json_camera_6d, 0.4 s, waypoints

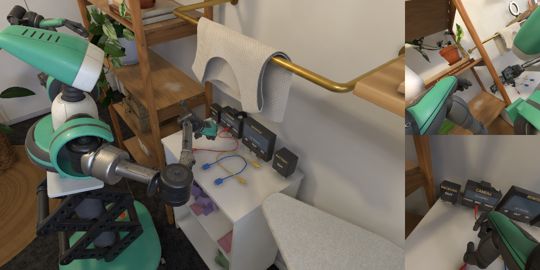R 10 5 1239, -12 53 84, 91 -28 30, 16, tips 17 25 106, 17 69 108, 6 44 74, -10 40 66, -21 39 59. L -529 -379 1123, 55 69 48, -83 53 19, 96, tips 15 12 123, 21 -106 124, 4 -106 125, -13 -107 122, -28 -104 102. Base. Camera 868, -2 -76 -65
{"right": {"position": [0.010, 0.005, 1.239], "rotation": [-0.391, -0.804, 0.448, 0.913, -0.275, 0.302], "gripper": 0.016, "thumb": [0.017, 0.025, 0.106], "index": [0.017, 0.069, 0.108], "middle": [0.006, 0.044, 0.074], "ring": [-0.010, 0.040, 0.066], "little": [-0.021, 0.039, 0.059]}, "left": {"position": [-0.529, -0.379, 1.123], "rotation": [0.121, 0.497, -0.859, -0.829, 0.527, 0.188], "gripper": 0.096, "thumb": [0.015, 0.012, 0.123], "index": [0.021, -0.106, 0.124], "middle": [0.004, -0.106, 0.125], "ring": [-0.013, -0.107, 0.122], "little": [-0.028, -0.104, 0.102]}, "base": [0.000, 0.000, 0.000]}

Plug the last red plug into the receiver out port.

{"right": {"position": [-0.016, 0.024, 1.234], "rotation": [-0.832, -0.531, 0.162, 0.493, -0.574, 0.654], "gripper": 0.016, "thumb": [0.017, 0.025, 0.106], "index": [0.017, 0.069, 0.108], "middle": [0.006, 0.044, 0.074], "ring": [-0.010, 0.040, 0.065], "little": [-0.021, 0.039, 0.060]}, "left": {"position": [-0.529, -0.379, 1.124], "rotation": [0.121, 0.497, -0.859, -0.829, 0.526, 0.188], "gripper": 0.096, "thumb": [0.015, 0.012, 0.123], "index": [0.021, -0.106, 0.124], "middle": [0.004, -0.106, 0.125], "ring": [-0.013, -0.107, 0.122], "little": [-0.028, -0.104, 0.102]}, "base": [0.000, 0.000, 0.000]}
